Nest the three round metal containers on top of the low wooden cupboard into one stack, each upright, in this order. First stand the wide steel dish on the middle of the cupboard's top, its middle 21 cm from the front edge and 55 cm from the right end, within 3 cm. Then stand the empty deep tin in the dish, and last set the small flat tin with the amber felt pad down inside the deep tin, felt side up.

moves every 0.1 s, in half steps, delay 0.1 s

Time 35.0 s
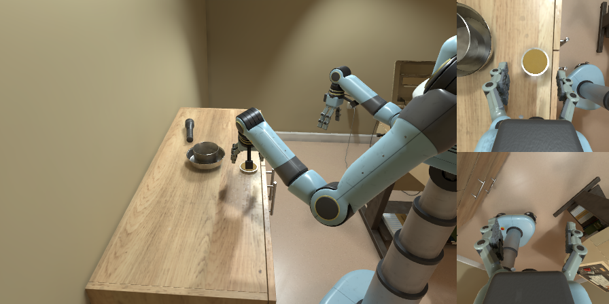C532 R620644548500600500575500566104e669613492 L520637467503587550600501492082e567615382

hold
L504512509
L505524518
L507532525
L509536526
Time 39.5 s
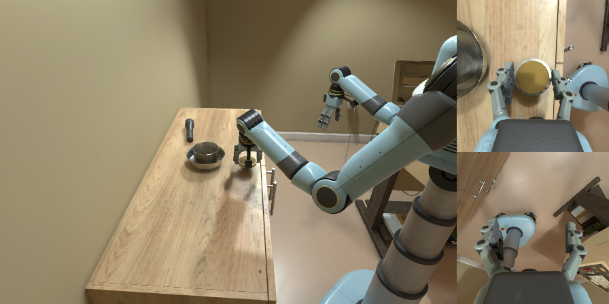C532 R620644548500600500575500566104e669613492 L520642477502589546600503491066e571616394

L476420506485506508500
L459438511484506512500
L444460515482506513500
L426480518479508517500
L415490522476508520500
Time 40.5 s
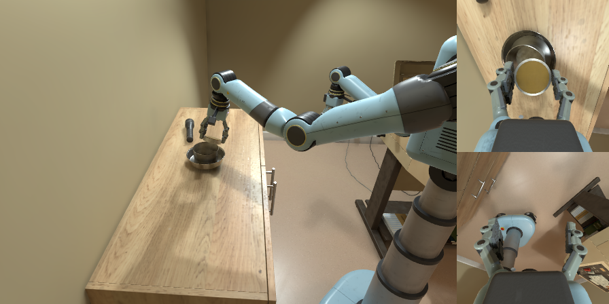C532 R620644548500600500575499566104e669613492 L486626485480597512595522476066e555587423

L466496509492502512500
L484498504
L494498500499500502500
hold
hold
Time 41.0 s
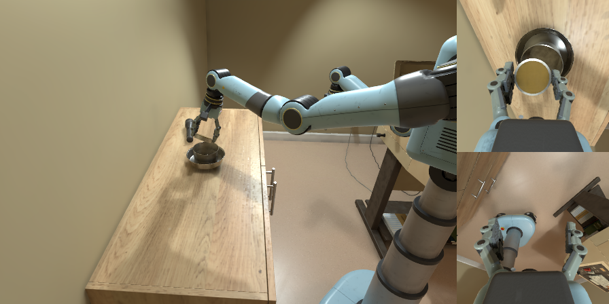C532 R620644548500600500575500566104e669613492 L479625487475596507593526474066e552578428

L502512499
L502528499
L502536501
L502534501
L502532501
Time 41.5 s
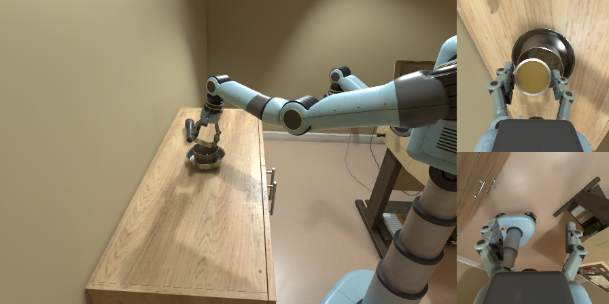C532 R620644548500600500575500566104e669613492 L479631487475596507593526474066e552578428

L500530500
L500522500
L500514500500500500510
L500508500500500500507
hold
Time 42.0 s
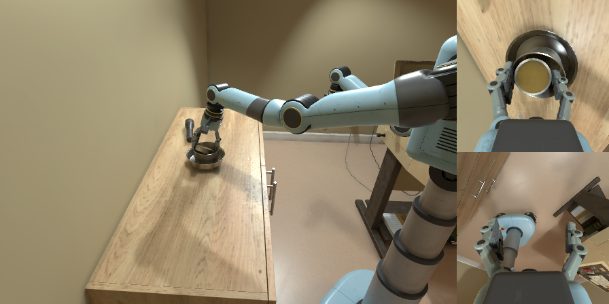C532 R620644548500600500575500566104e669613492 L479638487475597507593526474070e552577429

hold
hold
hold
L498480499
L498460501
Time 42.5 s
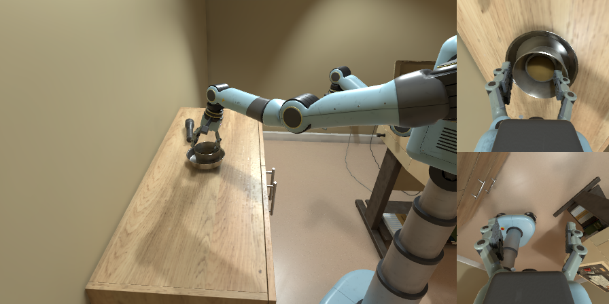C532 R620644548500600500575500566104e669613492 L479638487475596507593526474073e552577429

L496444501
L501440498502500499531
L512442489505502495500
L527448477511504491500
L541450464517504484500
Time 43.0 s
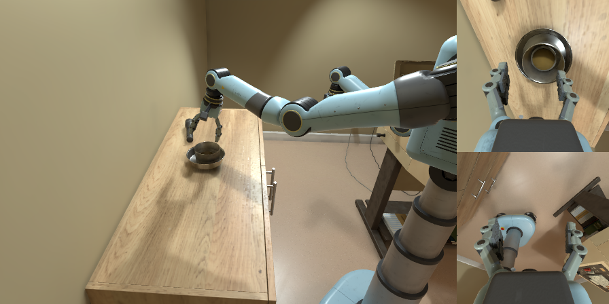C532 R620644548500600500575500566104e669613492 L481623486477597511593526474088e552579427

L554452455523506479500
L556454456523506479500
L551460460518506480500
L537470471513504485500
L524482482510502488500
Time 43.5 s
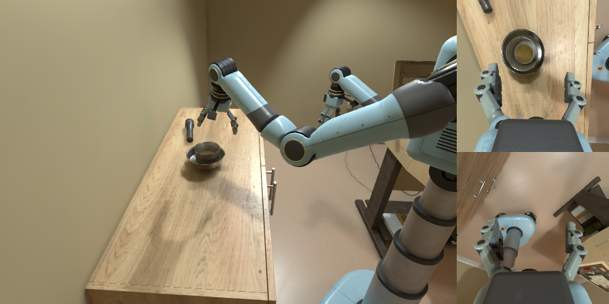C532 R620644548500600500575500566104e669613492 L494611476492595529595517473104e551592412

L513490491
hold
hold
hold
hold
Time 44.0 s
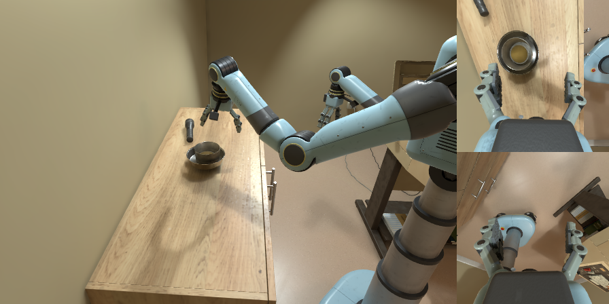C532 R620644548500600500575500566104e669613492 L496609474495595532595514473104e550594408

hold
hold
hold
hold
hold
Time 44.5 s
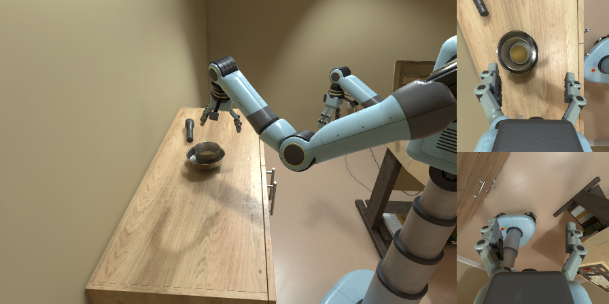C532 R620644548500600500575500566104e669613492 L496609474496595532595514473104e550594408

hold
